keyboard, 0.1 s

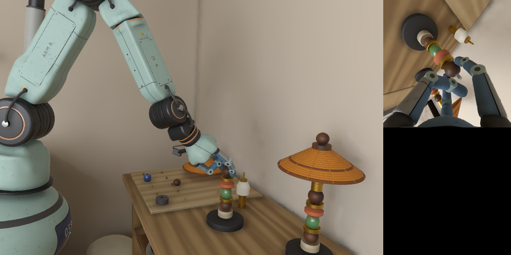R 100 283 810, 62 72 32, 63 -70 34, 38, tips 0 28 102, 24 12 152, -23 12 152. Base. Camera 1265, 1 19 98, 100 -3 0

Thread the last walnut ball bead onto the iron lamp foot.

> x15
